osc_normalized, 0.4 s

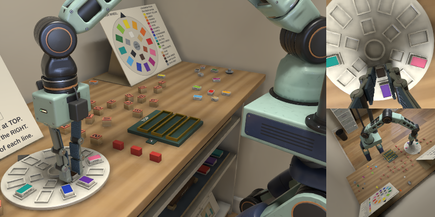R 311 505 35, 0 1 -100, 20 -98 -1, 23. Base. Camera -229 817 435, 61 -69 -40, -75 -66 0

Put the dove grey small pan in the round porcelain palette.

[0.012, -0.033, 0.082, 0.000, 0.000, 0.000, 0.55, 0.000, 0.000, 0.000]
